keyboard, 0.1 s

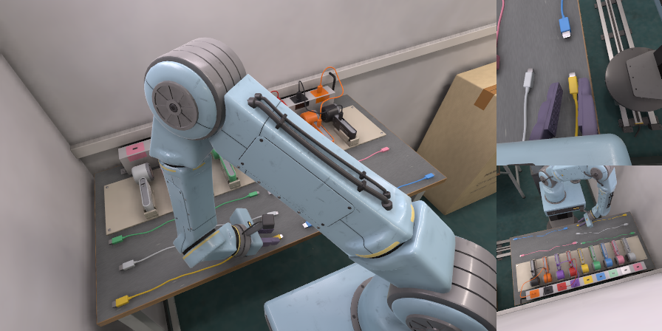R 13 610 320, 76 57 30, 37 0 -93, 22. Base. Camera 640, -6 73 68, 100 8 0

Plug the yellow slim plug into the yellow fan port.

> f5
